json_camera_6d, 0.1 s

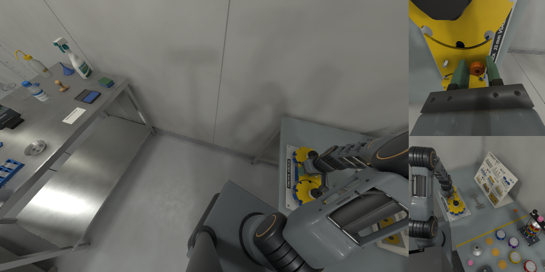R 502 179 675, 0 52 86, -100 -6 3, 35. Base. Camera 1600, 0 -52 -86
{"arm": {"position": [0.502, 0.179, 0.675], "rotation": [-0.063, 0.854, -0.517, -0.998, -0.056, 0.030], "gripper": 0.035}, "base": [0.000, 0.000, 0.000]}

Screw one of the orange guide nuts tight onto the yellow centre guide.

{"arm": {"position": [0.502, 0.179, 0.675], "rotation": [0.468, 0.756, -0.458, -0.884, 0.399, -0.245], "gripper": 0.035}, "base": [0.000, 0.000, 0.000]}
